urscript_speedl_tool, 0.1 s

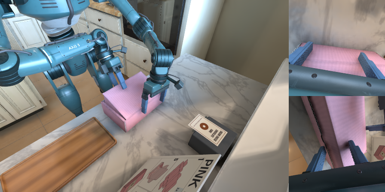R -103 403 482, 37 86 -36, 62 -52 -59, 55. L 44 452 420, -9 99 -14, -69 -16 -71, 110. Base. Camera 511, 1 69 72, 100 -1 0

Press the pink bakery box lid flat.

speedl(in_tool([-0.001, -0.056, 0.017, 0.67, -0.03, -0.01]), a=5) # right
rq_move(117) # right
speedl(in_tool([0.000, 0.000, 0.000, 0.00, 0.00, 0.00]), a=5) # left
rq_move(0) # left
set_base([0.000, 0.000, 0.00])
